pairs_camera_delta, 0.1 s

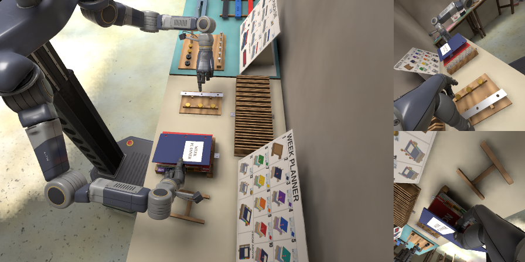R -58 113 910, 11 -78 62, 7 63 77, 0, tips 15 39 124, 23 52 125, 7 52 125, -10 43 56, -22 42 51. L 23 -233 1152, 4 60 80, 10 -80 59, 73, tips 15 12 123, 16 -105 124, 5 -46 84, -10 -40 66, -21 -39 59. Base. Camera 956, -5 -55 -84

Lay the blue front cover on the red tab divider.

R: position x=+0 y=+0 z=+0 rotation rx=+0.1 ry=+0.0 rz=+0.0 thumb thumb_x=+2 thumb_y=+19 thumb_z=-8 index index_x=-1 index_y=-9 index_z=-4 middle middle_x=-2 middle_y=-8 middle_z=-5 ring ring_x=+0 ring_y=-1 ring_z=+0 little little_x=+1 little_y=+0 little_z=+0 | L: position x=+0 y=+0 z=+0 grip=-1 thumb thumb_x=+0 thumb_y=+0 thumb_z=+0 index index_x=+0 index_y=+0 index_z=+0 middle middle_x=+1 middle_y=+2 middle_z=-9 ring ring_x=+0 ring_y=+0 ring_z=+0 little little_x=+0 little_y=+0 little_z=+0 | base forward=+0 left=+0 turn_left=+0.0
